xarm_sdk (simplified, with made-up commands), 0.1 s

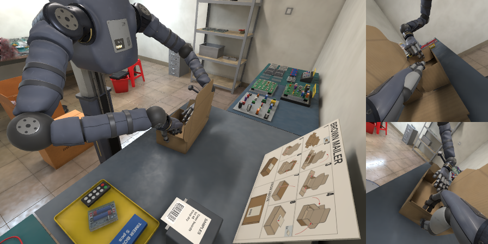R 394 -117 54, 1 9 -100, 10 99 9, 21, tips 15 28 123, 23 63 124, 6 63 123, -10 41 60, -21 40 55. L 420 94 6, -16 -36 -92, 3 93 -37, 28, tips 49 -106 74, 27 -143 97, 4 -153 102, -17 -144 98, -40 -123 84. Base. Camera 631 -656 557, -26 77 -58, 94 35 5
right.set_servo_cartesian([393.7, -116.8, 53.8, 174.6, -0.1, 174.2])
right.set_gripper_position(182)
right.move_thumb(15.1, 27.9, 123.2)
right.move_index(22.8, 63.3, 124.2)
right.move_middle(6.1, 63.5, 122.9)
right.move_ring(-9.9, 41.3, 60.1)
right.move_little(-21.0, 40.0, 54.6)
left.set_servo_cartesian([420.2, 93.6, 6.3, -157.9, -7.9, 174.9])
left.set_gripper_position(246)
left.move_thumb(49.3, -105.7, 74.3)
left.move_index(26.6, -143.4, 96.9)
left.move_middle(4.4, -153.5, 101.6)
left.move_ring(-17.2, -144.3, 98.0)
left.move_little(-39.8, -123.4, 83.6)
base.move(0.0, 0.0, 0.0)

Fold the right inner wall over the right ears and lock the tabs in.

right.set_servo_cartesian([393.3, -113.6, 53.7, 174.2, -0.1, 174.2])
right.set_gripper_position(25)
right.move_thumb(17.1, 50.1, 116.7)
right.move_index(22.8, 56.3, 122.1)
right.move_middle(6.0, 59.3, 121.7)
right.move_ring(-10.0, 41.4, 59.7)
right.move_little(-20.8, 40.5, 54.0)
left.set_servo_cartesian([414.9, 95.8, -2.4, -158.1, -7.4, 174.6])
left.set_gripper_position(280)
left.move_thumb(55.8, -102.2, 76.3)
left.move_index(26.7, -143.4, 97.2)
left.move_middle(4.4, -153.4, 101.7)
left.move_ring(-17.2, -144.4, 97.9)
left.move_little(-39.7, -123.3, 83.8)
